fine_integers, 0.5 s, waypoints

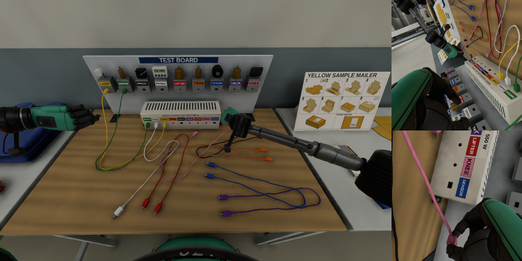R 611 -190 99, 53 -59 -60, 70 71 -8, 2, tips 15 34 123, 16 59 125, 7 45 63, -10 43 56, -22 42 51. L 488 366 244, 88 -29 -37, 33 94 6, 12, tips 16 -28 124, 15 -66 125, 7 -43 74, -10 -40 66, -22 -39 59. Base. Head 0 43. Camera 110 0 566, 69 0 -73, 0 -100 0
61090,-19010,9876,8188,21134,-5086,248,1453,3441,12336,1575,5853,12522,662,4525,6318,-998,4268,5633,-2167,4156,5137,48815,36643,24412,3727,19212,-1616,1197,1550,-2771,12403,1526,-6593,12547,659,-4343,7364,-966,-4006,6581,-2156,-3946,5922,0,0,0,-4,7521

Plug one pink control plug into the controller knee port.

63404,-19845,4806,8322,21035,-5099,0,2017,6473,10895,2274,2608,10793,658,4541,6332,-1020,4281,5577,-2128,4152,5134,48798,36639,24422,3731,19210,-1619,1201,1568,-2768,12402,1561,-6639,12479,654,-4351,7383,-969,-3998,6579,-2134,-3943,5896,-2,0,-2,-4,7518
